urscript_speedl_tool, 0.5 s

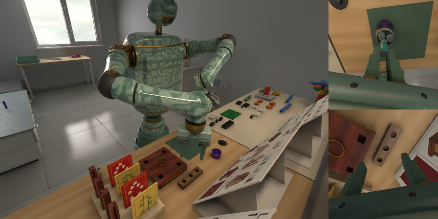R 105 413 448, 0 100 0, 99 0 -16, 64. L 175 400 674, 0 100 2, -93 1 -36, 13. Base. Camera 533, 0 45 89, 100 -1 0

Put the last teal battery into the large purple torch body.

speedl(in_tool([0.000, 0.000, 0.000, 0.00, 0.00, 0.00]), a=5) # right
rq_move(107) # right
speedl(in_tool([-0.002, 0.001, 0.001, 0.00, 0.00, 0.00]), a=5) # left
rq_move(255) # left
set_base([0.000, 0.000, 0.000])
